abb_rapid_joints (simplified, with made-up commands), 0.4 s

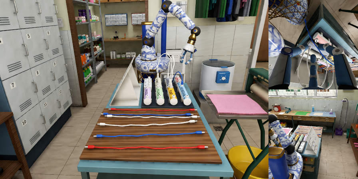R joints -66 25 -9 109 -15 61 58, 314 287 983, 13 -35 -93, 98 17 7, 31, tips 0 -24 147, 20 12 147, -20 12 146. Torso joints 562. Base. Camera 1825 9 1345, -92 -8 -37, -8 100 -4
MoveAbsJ [-66.4,25.1,-8.7,108.5,-15.4,61.2,58.1], v10, fine, tool0;
g_MoveTo 31.3;
Set_thumb [0.0,-24.1,146.7];
Set_index [20.3,11.7,146.7];
Set_middle [-20.3,11.6,146.3];
Set_torso [561.6];
Set_base [0.0,0.0,0.0];

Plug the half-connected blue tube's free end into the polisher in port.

MoveAbsJ [-79.8,26.4,-13.3,128.9,-19.4,38.0,96.9], v300, fine, tool0;
g_MoveTo 31.4;
Set_thumb [0.0,-24.5,146.6];
Set_index [20.3,12.4,146.7];
Set_middle [-20.5,11.7,146.2];
Set_base [0.0,0.1,0.0];
